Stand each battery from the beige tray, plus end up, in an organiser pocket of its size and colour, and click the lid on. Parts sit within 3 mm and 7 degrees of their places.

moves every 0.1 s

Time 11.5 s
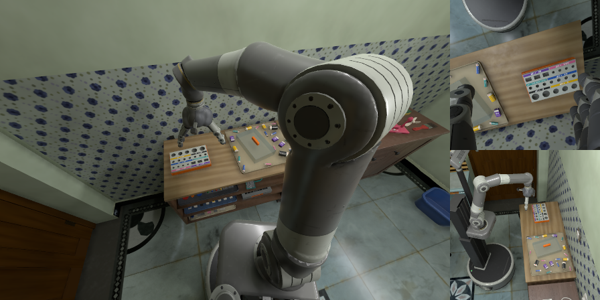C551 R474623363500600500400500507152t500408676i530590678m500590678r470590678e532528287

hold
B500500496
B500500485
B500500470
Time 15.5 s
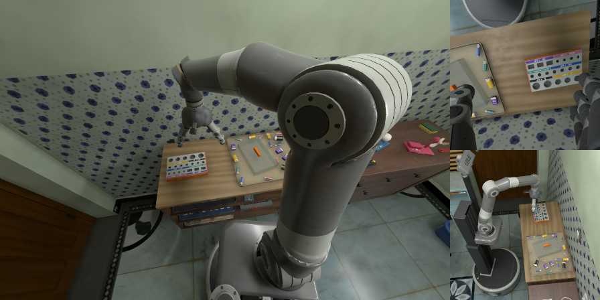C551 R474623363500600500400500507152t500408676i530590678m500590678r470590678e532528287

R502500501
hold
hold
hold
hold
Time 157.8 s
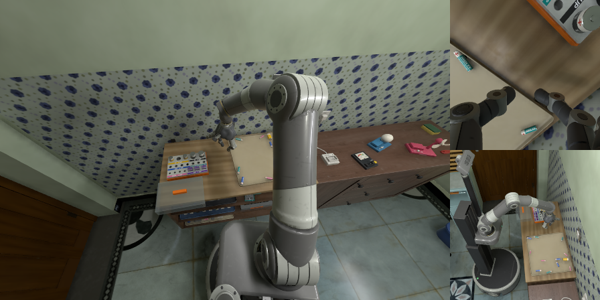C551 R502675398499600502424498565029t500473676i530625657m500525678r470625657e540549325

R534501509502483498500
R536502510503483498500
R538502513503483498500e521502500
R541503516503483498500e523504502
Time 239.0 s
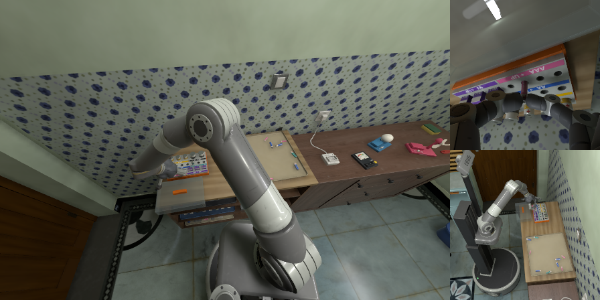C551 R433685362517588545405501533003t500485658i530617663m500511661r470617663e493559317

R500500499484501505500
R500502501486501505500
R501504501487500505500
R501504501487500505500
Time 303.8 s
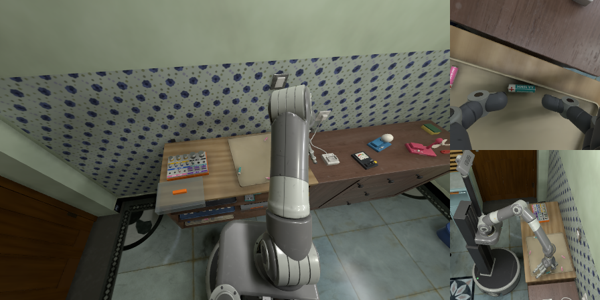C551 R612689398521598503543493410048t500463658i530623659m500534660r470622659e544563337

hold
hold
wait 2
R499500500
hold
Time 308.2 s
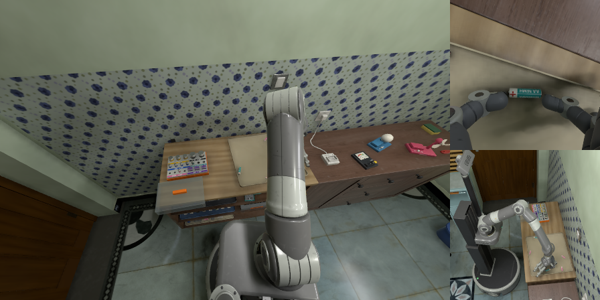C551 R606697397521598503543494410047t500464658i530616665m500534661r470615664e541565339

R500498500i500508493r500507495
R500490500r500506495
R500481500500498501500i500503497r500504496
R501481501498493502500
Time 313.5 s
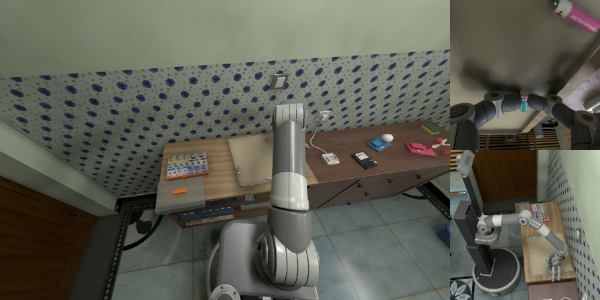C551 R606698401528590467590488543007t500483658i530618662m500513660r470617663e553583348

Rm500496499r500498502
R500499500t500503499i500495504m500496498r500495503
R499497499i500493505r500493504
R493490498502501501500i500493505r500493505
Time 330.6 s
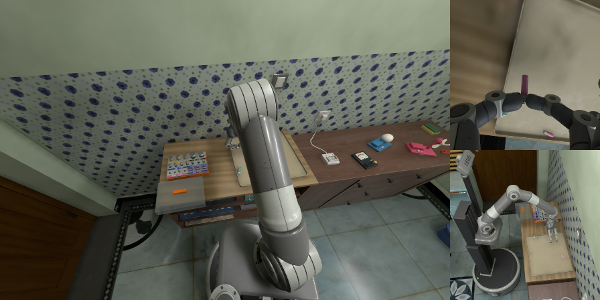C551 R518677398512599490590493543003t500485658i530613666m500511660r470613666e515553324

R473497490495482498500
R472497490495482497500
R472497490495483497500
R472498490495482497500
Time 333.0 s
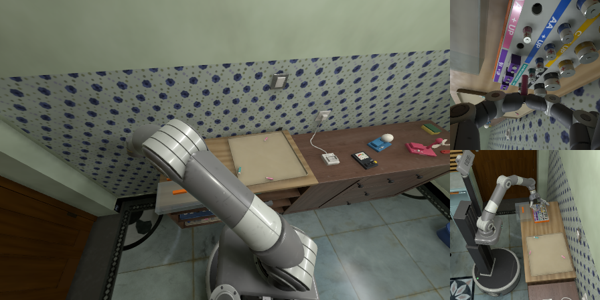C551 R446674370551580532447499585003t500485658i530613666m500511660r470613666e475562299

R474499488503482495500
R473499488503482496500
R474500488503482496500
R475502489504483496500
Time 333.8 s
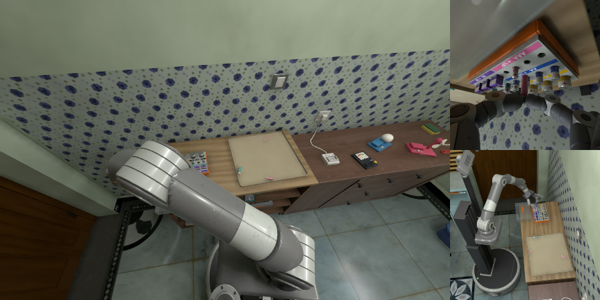C551 R428678363540572557418500557003t500485658i530613666m500511660r470613666e467564287

hold
hold
R501500500
hold
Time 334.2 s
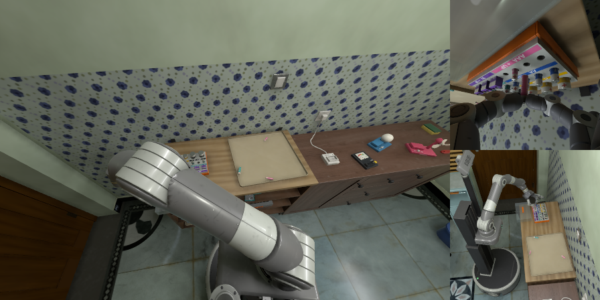C551 R428679363539572557417500556003t500485658i530613666m500511660r470613666e467565287

hold
hold
R501500500
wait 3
R500502500497499502500
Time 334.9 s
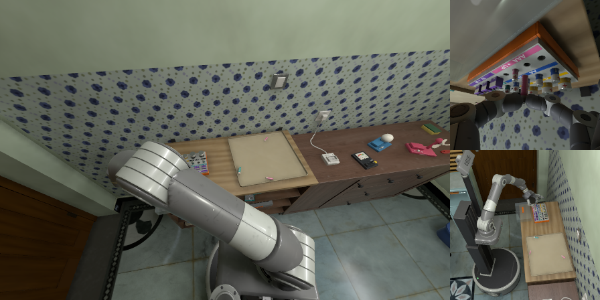C551 R428679363539572557417500556003t500485658i530613666m500511660r470613666e467565287

R500504500494499504500m500498500r500501499
R499505501492500505500i500501499
R499505501492501506500i500502499r500502498
R499504501493500505500
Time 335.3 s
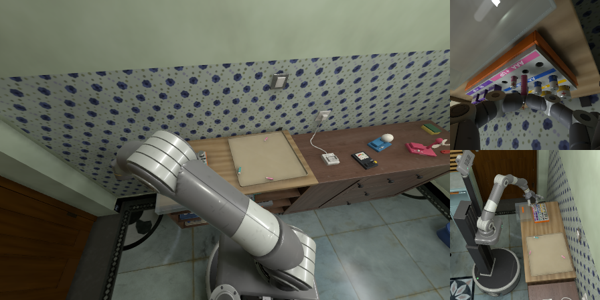C551 R428681363533581549417500556003t500485658i530615664m500511661r470614665e471563292

R500503500495500503500t500501500i500502499r500502499
R500503500i500501499r500502499
R500504500i500501499m500499499
R501503501502500499500t500501499
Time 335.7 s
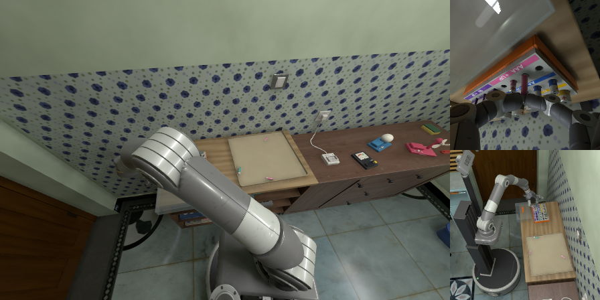C551 R427683363532583546417500556003t500485658i530616664m500511661r470617664e472562294

R501502501505500497500r500501499
R500502499505500497500t500502499m500498499
R498502497504500498500
R499501498499500501500
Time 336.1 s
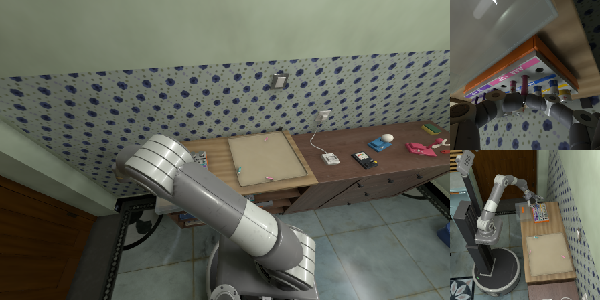C551 R427684363535579551417500556003t500485658i530617663m500511661r470617663e469565291

R498500497494500504500
R499499498491500506500
R499499497490500507500
R498500497490500507500
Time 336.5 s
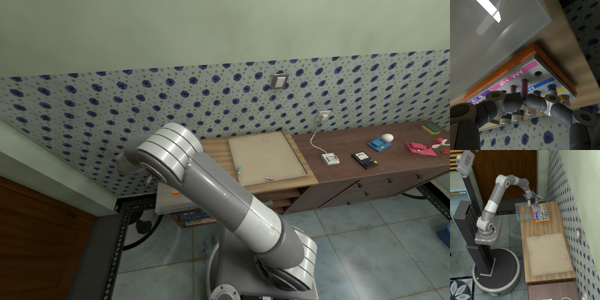C551 R426684361527588540417500556003t500485658i530617663m500511661r470617663e473561296

R498501497490500507500
R499500498490500507500
R500500499490500507500
R501502500490500506500
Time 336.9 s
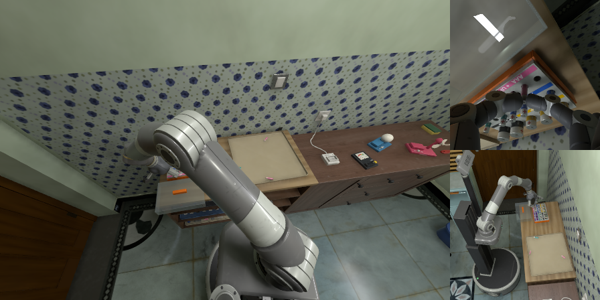C551 R425685360518595527417500556003t500485658i530617663m500511661r470617663e480559303

R501504501491500506500
R501505502492500506500
R501504501492500506500
hold
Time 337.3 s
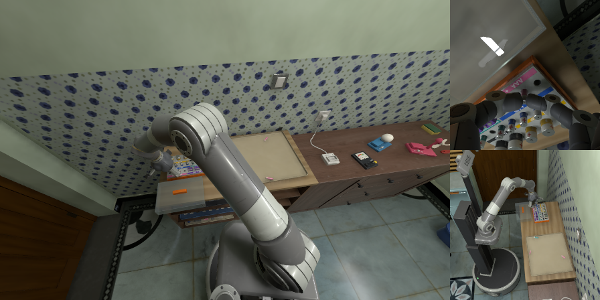C551 R426687361510598515417500556003t500485658i530617663m500511661r470617663e486559310

hold
hold
R500500500
Rt500501500m500498499
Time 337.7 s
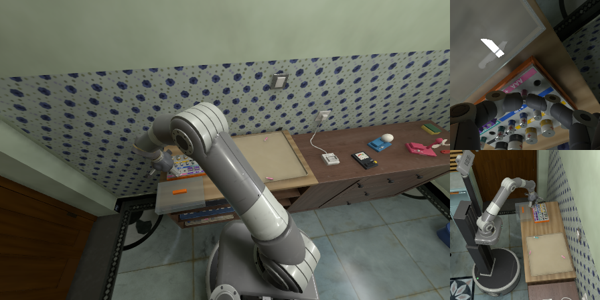C551 R425687360510598515417500556003t500485658i530617663m500511661r470617663e486559310

Rm500499500
Rt500499500m500501500
Rt500498500m500503500
Rt500496500m500504500
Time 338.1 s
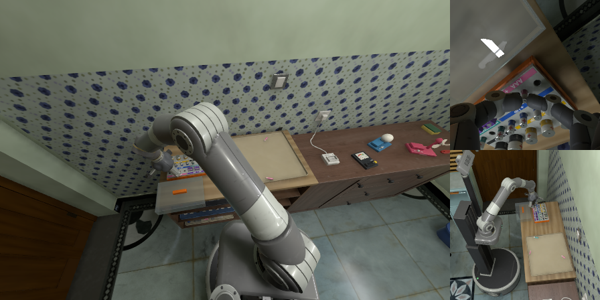C551 R425687360510598515417500556006t500484658i530617663m500513661r470617663e486559310

Rt500497500i500503497m500505500r500503498
Ri500506496r500505496
Ri500506495r500505496
R501498500i500505496m500501499r500504497
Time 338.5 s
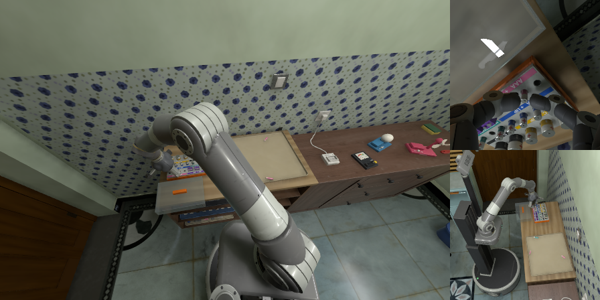C551 R425687360510598515417500556012t500482658i530622659m500517661r470623659e486559310

R502489500
R504480500499498501500r500501499
R515482501499492501500
R526489502499486501500t500495500m500504500
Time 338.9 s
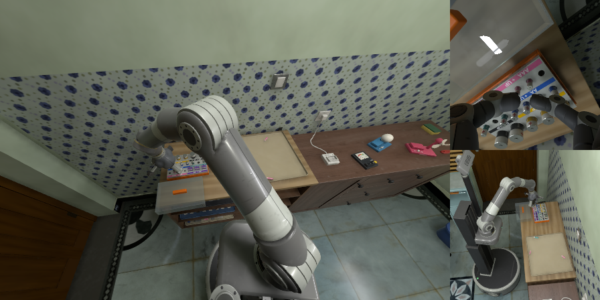C551 R428681361508599515414499551012t500481658i530624657m500517660r470623659e491554309

R531495502499483502500t500487501m500512500r500503497
R532498501499482502500t500482501m500517500
R532500502499482501500t500486501
R531500502498482501500
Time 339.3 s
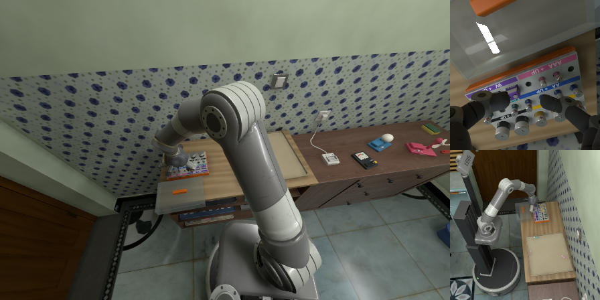C551 R444679362501599515403497522044t500465659i530624657m500533660r470622659e504546310

R531500502498482501500
R532500503498482501500
R532500502498482501500t500499499
R531500503498482501500t500500499
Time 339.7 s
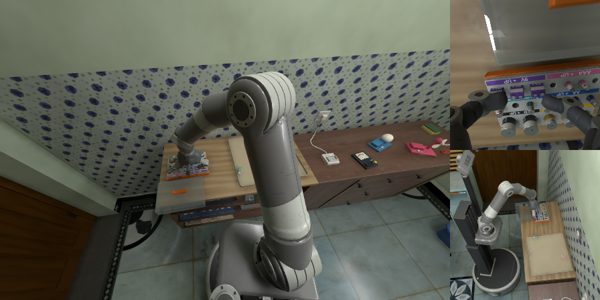C551 R456679362496599512400496498048t500463659i530624657m500535660r470622659e516542311

R532501502498483501500
R531501502498483501500
R531501502498482500500
R532502503498482500500
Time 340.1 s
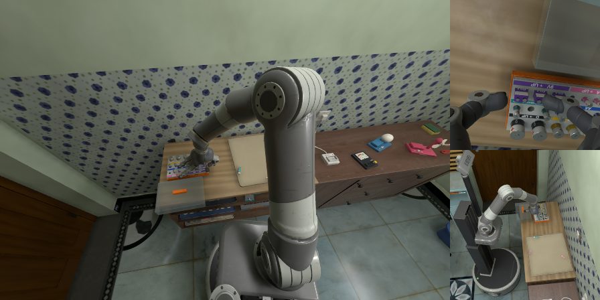C551 R471680363491599508406494467048t500463658i530624657m500535660r470622659e528541313

R531502503497482500500
R531502502497482500500
R531503502498482500500
R531503502498482500500
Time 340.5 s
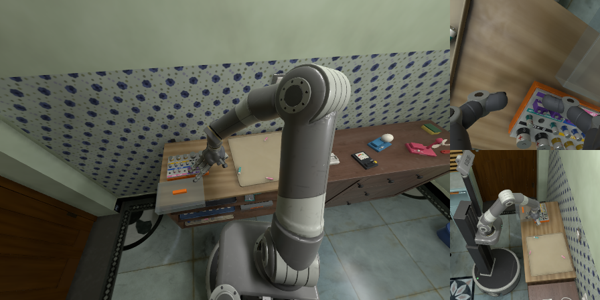C551 R485681364490599502419493442048t500463658i530624657m500535660r470622659e541541315

R531504502498482500500
R531504503498482500500
R531504503498483499500
R531504503498483499500
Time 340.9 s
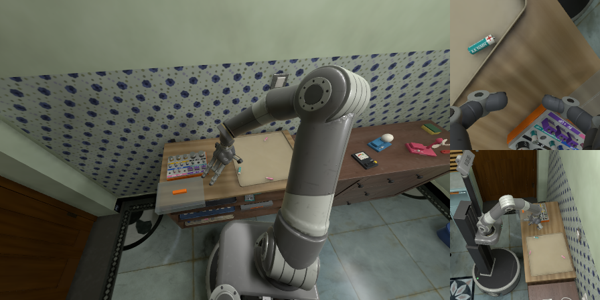C551 R499683365490599496437491423048t500463658i530624657m500535660r470622659e551543317

R531505502498482499500
R531505503498482499500
R531504503498482499500
R530504502498482499500
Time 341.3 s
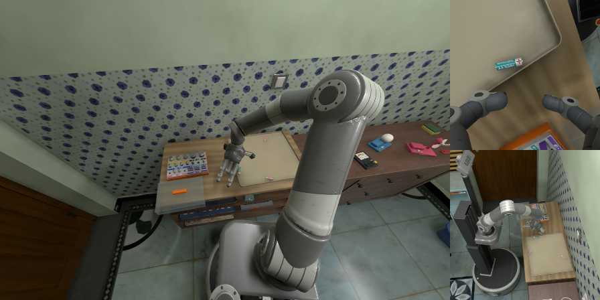C551 R513685366493599491461489408048t500463658i530624657m500535660r470622659e561546318

R530505502498483498500
R527505502499484498500
R519509502499489499500
R511511501499494499500
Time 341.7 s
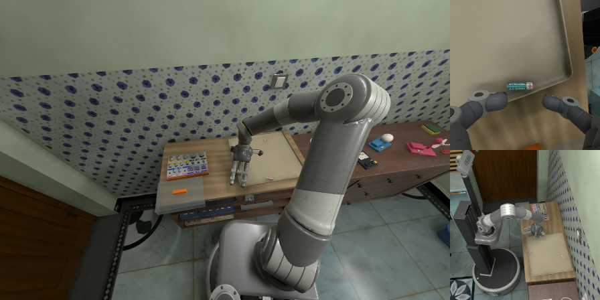C551 R523688367497599488481487403048t500463658i530624657m500535660r470622659e566548320

R505508500
hold
hold
hold
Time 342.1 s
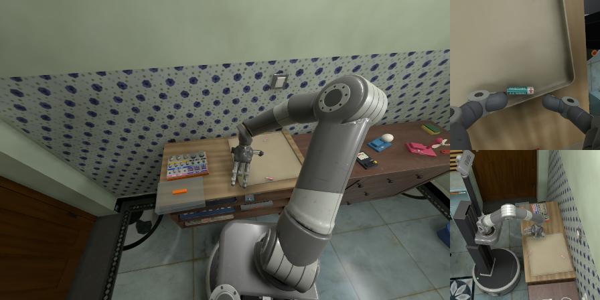C551 R523689367498599488481487403048t500463658i530624657m500535660r470622659e566550321

R499508501
R498515502
R498515502
R499511501
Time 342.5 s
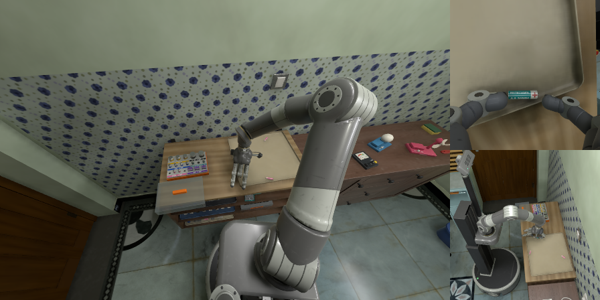C551 R523694367498599487481487403048t500463658i530624657m500535660r470622659e566552324

R500508500
R500507500
hold
R500501500
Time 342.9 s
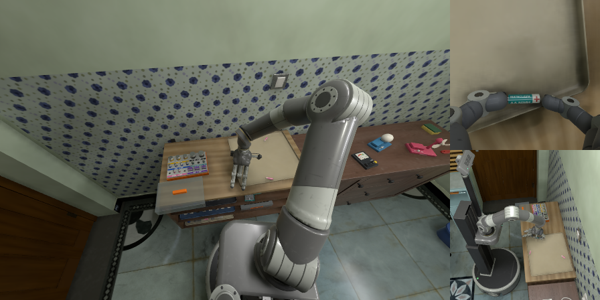C551 R523697368498599487481487403048t500463658i530624657m500535660r470622659e566554326

Rt500504500m500496500r500502498
Rm500495500
Rt500504500m500495500
Rt500506500m500495500r500503497
Rt500502500m500499500
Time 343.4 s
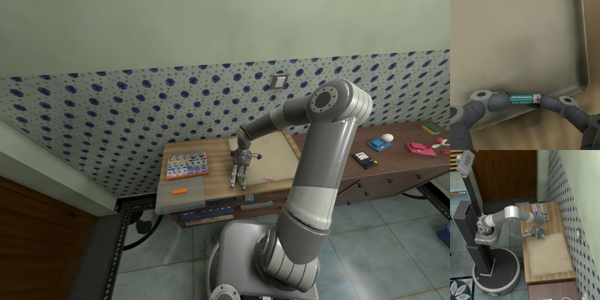C551 R523697368498599488481487403041t500467658i530624657m500531660r470621660e566554326

Rt500502499i500495504m500497498r500501499
Ri500493506r500499501
Rt500502499i500492506m500496498r500498502
Ri500493506r500498501
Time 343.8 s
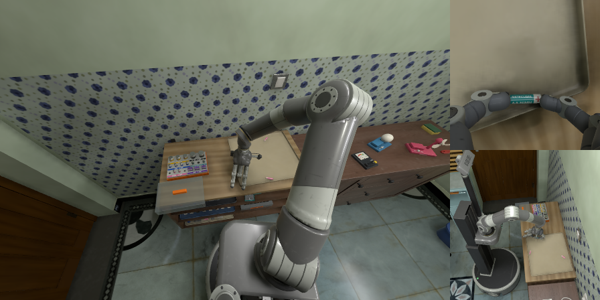C551 R523697368498599488481487403041t500467658i530618662m500531660r470619662e566554326

Ri500493505r500498501
Rm500496499r500498501
R501500499i500497502r500495504
R509499497500503500500i500499501r500494504
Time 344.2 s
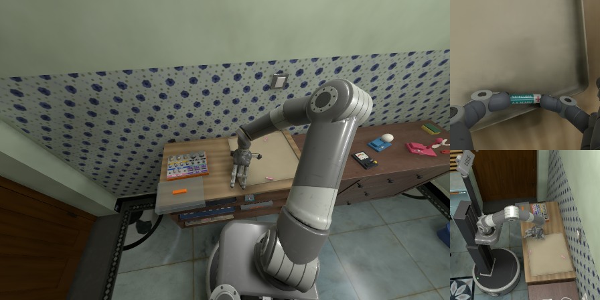C551 R523697368498599488481487403041t500467658i530611667m500531660r470616664e566554326

R516498494500506500500
R514499495500511500500
R507500498500515500500
R502500499500517500500
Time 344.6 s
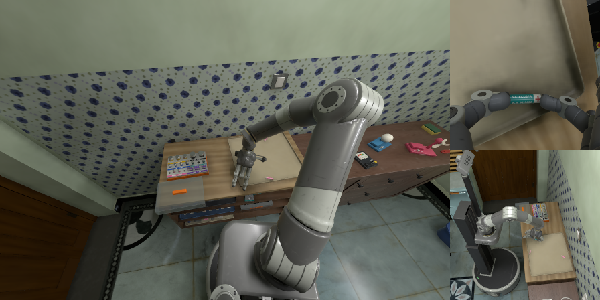C551 R528697366496599488466487407041t500467658i530611668m500531660r470610668e568552323

R502500499500517500500
R502500499500517500500
R502500499500517500500
R502500499500517500500
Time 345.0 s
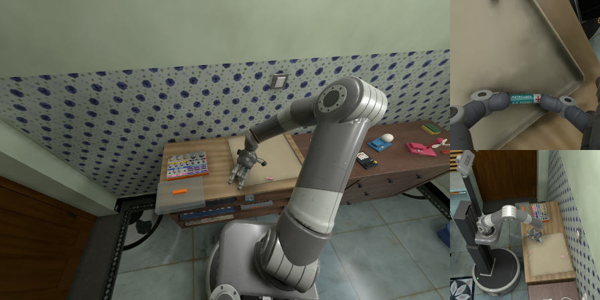C551 R529697365493599490443487419041t500467658i530611668m500531660r470610668e568551321

R502499499500517500500
R502499499500518500500
R502500499500517500500
R502501499500517500500
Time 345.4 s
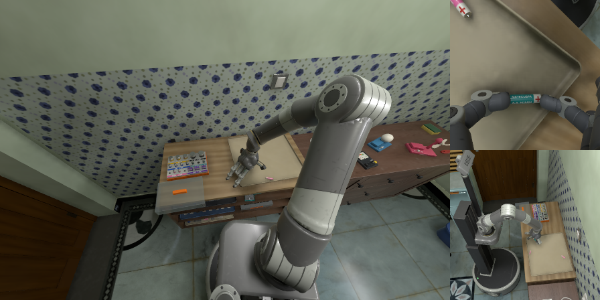C551 R530697365491599492423488437041t500467658i530611668m500531660r470610668e567549320

R502500499500517500500
R503500499500517500500
R503500499501517500500
R502500499500517500500
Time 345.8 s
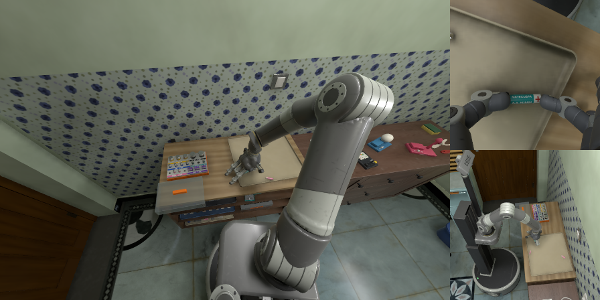C551 R531697365489599495409488460041t500467658i530611668m500531660r470610668e565547318

R502499500500517500500
R502500500500517500500
R502500499500517500500
R502500498500517500500
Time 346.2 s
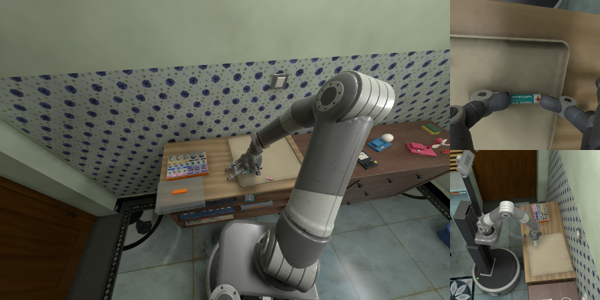C551 R531697365488599498402488486041t500467658i530611668m500531660r470610668e563545317

R503500499500517500500
R502500500500516500500
R502500499500515500500
R502500499501512500500
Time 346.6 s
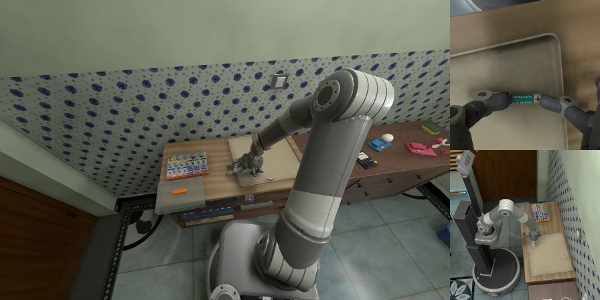C551 R533697364488599501401488511041t500467658i530611668m500531660r470610668e560544316

R501500499500508500500
R501499500500504500500
hold
R500500500
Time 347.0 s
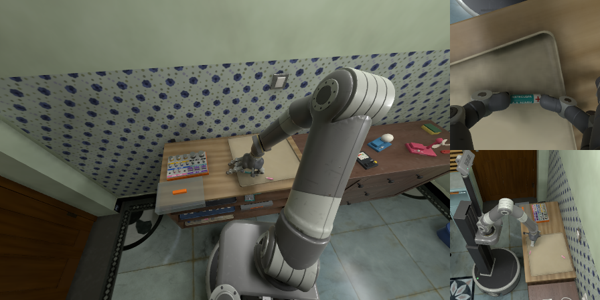C551 R533697364488599503403488519041t500467658i530611668m500531660r470610668e560543315

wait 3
Rt500501500m500498499
Rt500501500m500499500
Rt500498500m500502500
Rt500497500m500503500
Rt500496500
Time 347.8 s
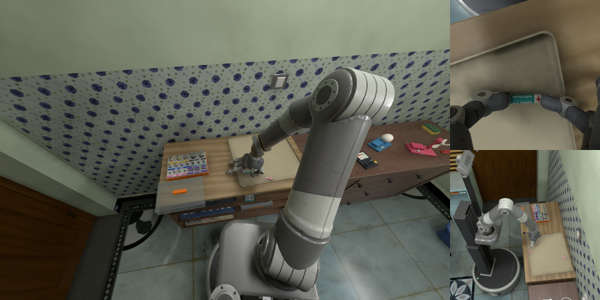C551 R533697364488599503402488518044t500466658i530611668m500533660r470610668e560543315

Ri500505496r500505497
Ri500509493r500509493
Ri500510492r500510492
R500494500i500508493r500508493
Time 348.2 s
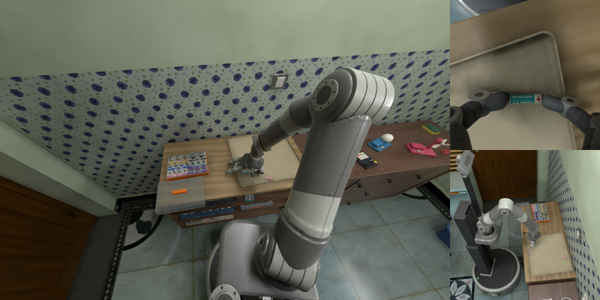C551 R533697364488599503402488518048t500463658i530618662m500534660r470618662e559543315

R500484500500501500500i500506495r500506495
R500480500501505500500
R499485499503511499500
R499491500504515499500t500508500m500492500r500501499
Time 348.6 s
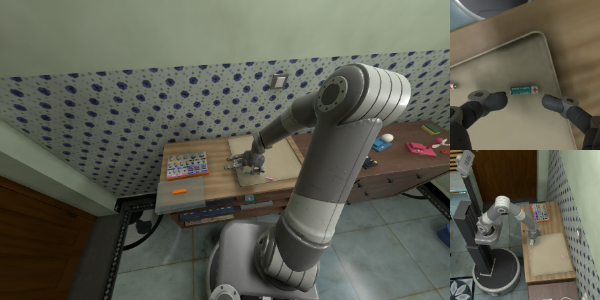C551 R533690364489599506404488526048t500463658i530625657m500534660r470624657e557539309

R498496500504517499500t500512500m500488500
R499499500504517498500t500510500m500488500
R499499500504517497500t500511500
R499499500504517497500t500501499i500499501m500498498r500499501
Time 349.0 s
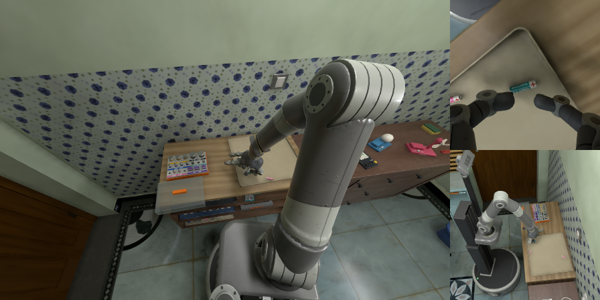C551 R532689364494599514414488550025t500474658i530625657m500522660r470624657e548535306

R499499500504517497500t500499500i500501500m500497500r500501500
R499499500504517497500t500501499m500496500
R498499500504517497500t500503500
R498499500503517496500t500505500m500498500e472499496
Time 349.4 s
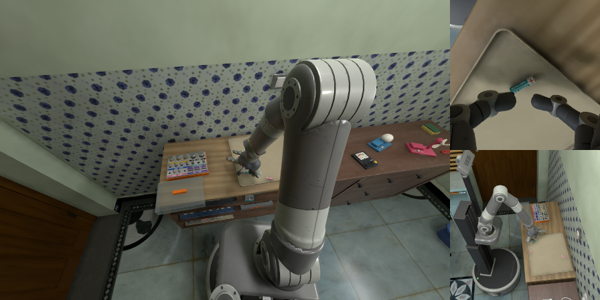C551 R532689365503598521430487570020t500476658i530625657m500518660r470626656e536534304

R499498500503517496500t500501499i500499500m500498499r500499501
R499499501503517496500t500503498i500497502m500494497r500496503
R498499500502517496500t500500499i500501499m500499500r500499500
R498499501502517495500t500502499i500503498m500497499r500499501
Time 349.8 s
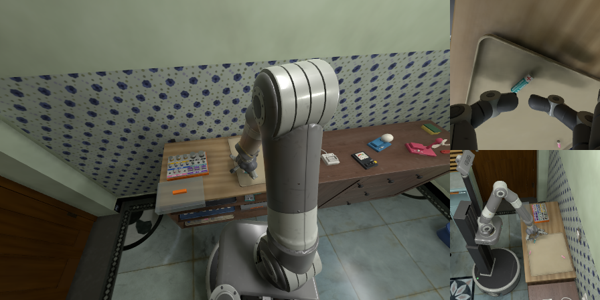C551 R532688365514597522450488586013t500479657i530619662m500515658r470622659e524535302

R499499501502517495500t500501501i500506494m500503502r500503498
R498499501502517495500
R498499501502517495500i500503497e476507499
R499499501501517495500
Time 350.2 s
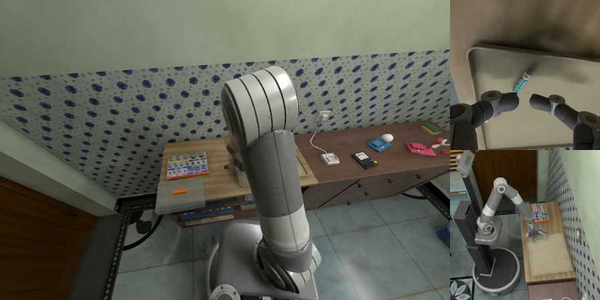C551 R531688365526595520473488596014t500479658i530624657m500517660r470624658e512538301

R499500501501517495500m500501500
R498500501501517495500
R498500501500517495500
R499499501500517495500
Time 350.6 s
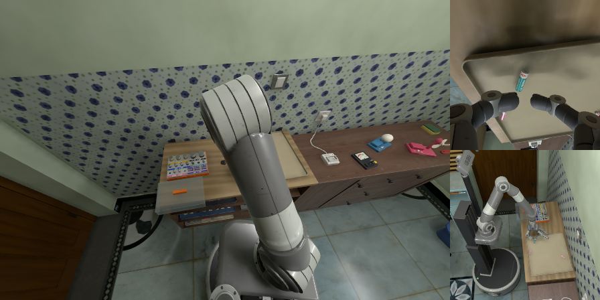C551 R531687366537592512499488599015t500479658i530625656m500518660r470624658e504542302

R499499501500516495500
R499503500499513496500
R500509500499508498500
R500510501500504499500
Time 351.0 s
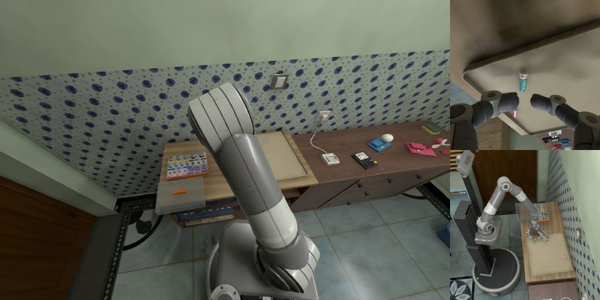C551 R531688366543590504517488598015t500479658i530625656m500518660r470624658e498547305

R500505500
hold
hold
hold
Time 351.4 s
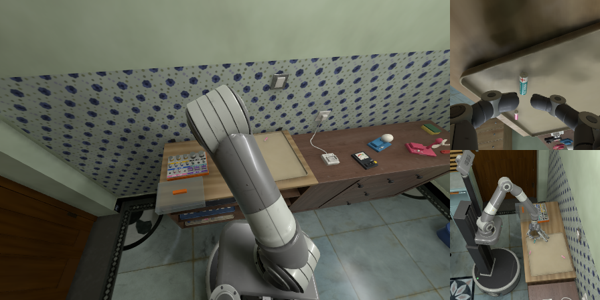C551 R531690366544590503519487597015t500479658i530625656m500518660r470624658e497548306

R498507502
R496514503500499500500
R497515502
R499511501
